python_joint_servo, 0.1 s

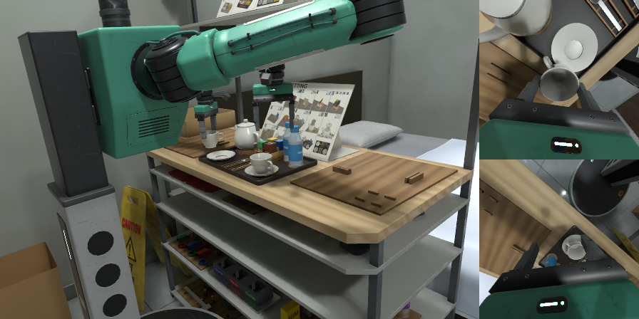R joints 111 56 -109 138 97 -80 32, 387 -216 203, 0 0 -100, -73 68 0, 88. L joints 65 56 -75 127 -105 94 4, 448 236 106, 1 0 -100, -90 -44 -1, 75. Torso joints 692. Base. Camera -306 -942 427, 58 76 -30, 78 -63 -8
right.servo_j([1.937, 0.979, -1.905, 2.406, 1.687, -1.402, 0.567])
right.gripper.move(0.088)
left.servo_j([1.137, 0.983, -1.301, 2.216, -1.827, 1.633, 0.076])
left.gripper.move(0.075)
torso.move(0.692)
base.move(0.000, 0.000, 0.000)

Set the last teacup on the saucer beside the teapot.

left.servo_j([1.146, 0.945, -1.313, 2.210, -1.831, 1.639, -0.049])
left.gripper.move(0.065)
